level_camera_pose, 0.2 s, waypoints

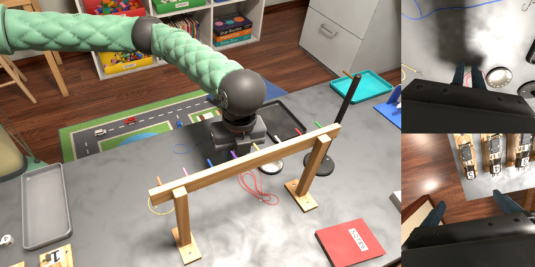R -549 407 -70, 0 100 0, 92 0 39, 110. L 74 567 440, 0 100 0, 98 0 21, 17. Camera 586, -1 73 68, 100 1 0
R363602232500600500592500539110 L518642360500600500598500521017

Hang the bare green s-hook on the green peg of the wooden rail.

L518643360500600500598500521016
